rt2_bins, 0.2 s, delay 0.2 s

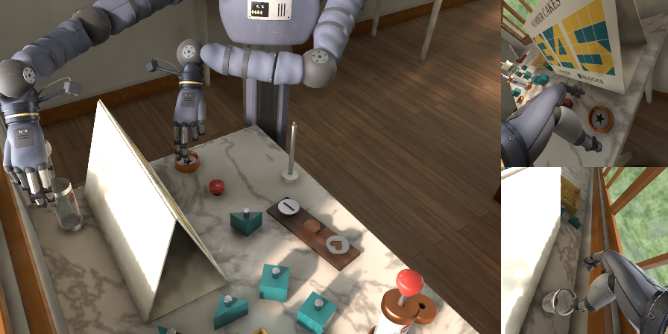R 722 -426 158, 0 0 -100, 95 33 0, 68, tips 15 5 124, 24 88 126, 6 88 125, -10 40 66, -21 39 60. L 450 -198 77, 0 0 -100, -100 -1 0, 96, tips 15 12 123, 24 -106 124, 6 -106 125, -10 -40 66, -21 -39 59. Base. Camera 1362 23 787, -76 -5 -65, -6 100 0

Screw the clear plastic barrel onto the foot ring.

0 117 126 128 128 128 144 74 128 128 128 128 128 128 128 128 128 128 128 128 128 128 128 128 128 128 128 128 128 0 128 128 128 128 128 128 128 128 128 128 128 128 128 128 128 128 128 128
